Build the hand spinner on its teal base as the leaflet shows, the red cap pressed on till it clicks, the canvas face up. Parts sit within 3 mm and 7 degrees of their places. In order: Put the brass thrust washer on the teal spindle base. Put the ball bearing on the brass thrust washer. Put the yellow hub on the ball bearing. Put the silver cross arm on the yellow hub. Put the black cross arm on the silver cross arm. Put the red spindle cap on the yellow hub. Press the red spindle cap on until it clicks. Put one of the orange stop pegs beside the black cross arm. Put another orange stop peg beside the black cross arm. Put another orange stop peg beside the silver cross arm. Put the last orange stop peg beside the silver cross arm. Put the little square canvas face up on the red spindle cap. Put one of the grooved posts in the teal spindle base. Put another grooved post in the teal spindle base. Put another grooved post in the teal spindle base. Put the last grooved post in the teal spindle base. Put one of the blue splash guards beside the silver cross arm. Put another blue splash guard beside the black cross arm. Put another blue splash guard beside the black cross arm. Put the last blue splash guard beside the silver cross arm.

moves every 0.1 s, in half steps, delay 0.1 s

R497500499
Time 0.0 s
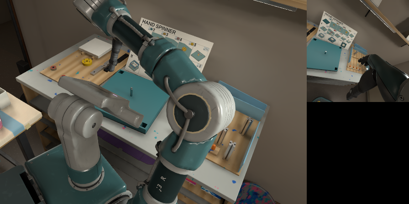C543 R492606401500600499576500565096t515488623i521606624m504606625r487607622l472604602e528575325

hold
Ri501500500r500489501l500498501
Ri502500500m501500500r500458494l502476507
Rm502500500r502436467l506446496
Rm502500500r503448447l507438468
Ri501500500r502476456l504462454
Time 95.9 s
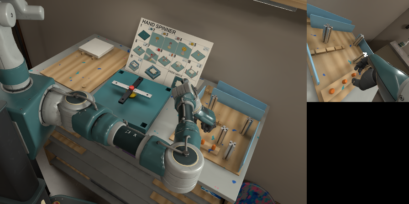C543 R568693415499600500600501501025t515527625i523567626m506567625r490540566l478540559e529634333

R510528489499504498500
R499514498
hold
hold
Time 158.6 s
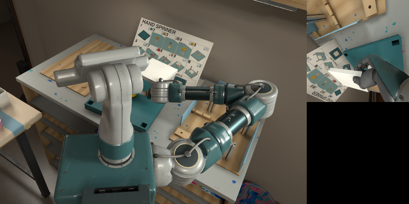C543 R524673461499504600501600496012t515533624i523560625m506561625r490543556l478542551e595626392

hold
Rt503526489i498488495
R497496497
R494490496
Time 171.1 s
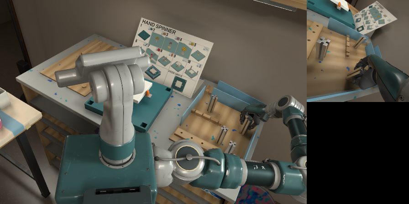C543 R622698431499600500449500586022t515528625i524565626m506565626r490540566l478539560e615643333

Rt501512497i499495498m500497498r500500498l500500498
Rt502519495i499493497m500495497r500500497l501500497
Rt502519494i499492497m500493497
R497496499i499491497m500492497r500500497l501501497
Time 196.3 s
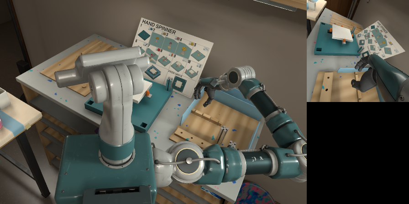C543 R569673436491600495451500587035t516522624i523571625m507572625r490540566l479539560e615640343

R581518421505476491500
R573526427503478492500
R562532438502480495500
R538532462500488496500
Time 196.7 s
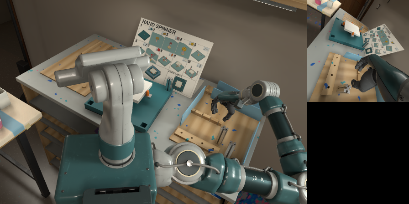C543 R586677420498600499437500578035t516522624i523571625m507572625r490540566l479539560e614651326

R517528484e495516483
R503518497499498498500
hold
R497500499
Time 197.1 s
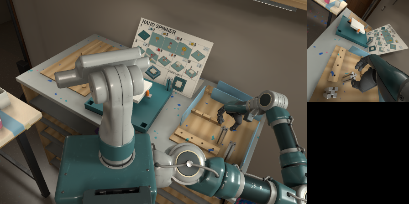C543 R591682415500600499432500574035t516522624i523571625m507572625r490540566l479539560e612655321

hold
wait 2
R498500501
R496500502
hold
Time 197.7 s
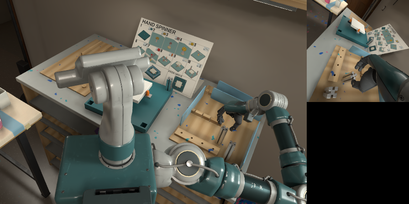C543 R591683415500600499432501574035t516522624i523571625m507572625r490540566l479539560e612655321

hold
hold
R500508500
R500520500502502499500
R500534500
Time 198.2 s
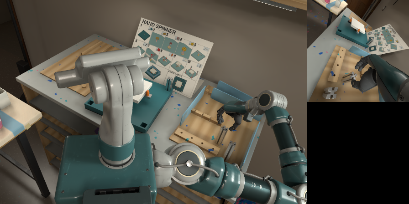C543 R591683415500600499432501574035t516522624i523571625m507572625r490540566l479539560e612654321

R499546498
R499550498
R500544500e497508497
R498532501
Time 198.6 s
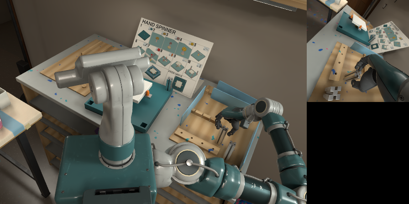C543 R591692415500600499433500574035t516522624i523571625m507572625r490540566l479539560e612655319

R497522499
R499512498
hold
hold
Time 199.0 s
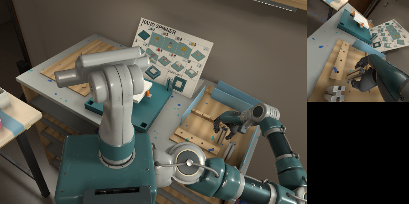C543 R591698416500600500433500574035t516522624i523571625m507572625r490540566l479539560e611656319

R497498499
Rt499503500i500497500m500497500
Rt499505500i500495500m500495500
hold
Rt500504500i500495500m500495500
Rt500504500i500495500m500495500
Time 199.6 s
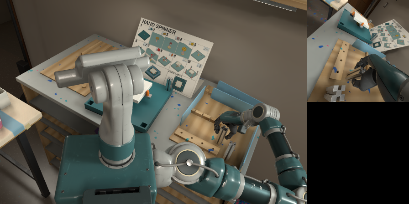C543 R591698416500600500433500574026t515526624i523567625m507567625r490540566l479539560e611656319

Rt500504500i500495500m500495500
Rt500499500m500499500
Rt501506498i500498499m500498499l500500499
Rt501513496i499496498m499495497r500500497l500500497
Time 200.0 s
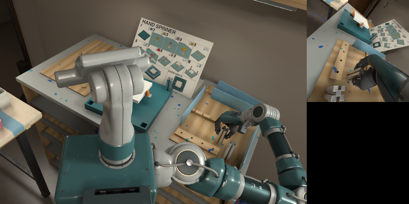C543 R591698416500600500433500574021t515527625i524563626m507564626r490540566l479539560e611656319

Rt502518495i499494498m499493497l501500497
R497496499t501515496i499493498r500500497
R497484499i499492498r500500497l501501498
R496472500l501501498
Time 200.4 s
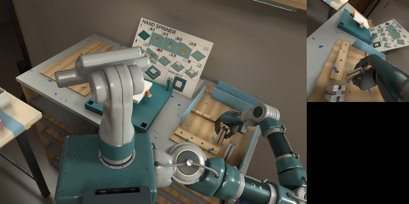C543 R591698416500600500433500574019t515530624i523564625m506564625r490540563l479539557e611656319

R492458501r500500497l500500498
R480450504500498500500r500500497l500500498
R453448512500496500500e508490527
R424454520500494500500r500501497l500501498e511482539
